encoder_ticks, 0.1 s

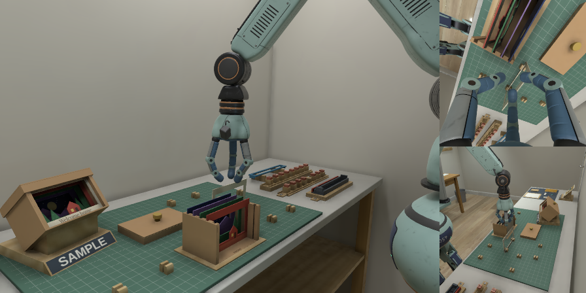R joints -19 25 111 -2 37 21, 418 155 138, 0 2 -100, 100 0 0, 30, tips 0 -23 147, 20 12 147, -20 11 146. Torso joints 286. Base. Camera -72 778 349, 63 -75 -17, -76 -65 2
1829,2328,3316,2021,2470,2285,30,0,-23,147,20,12,147,-20,11,146,286,0,0,2048

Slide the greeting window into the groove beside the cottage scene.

1882,2350,3276,2017,2486,2237,30,0,-23,147,21,12,147,-20,11,147,286,0,0,2048
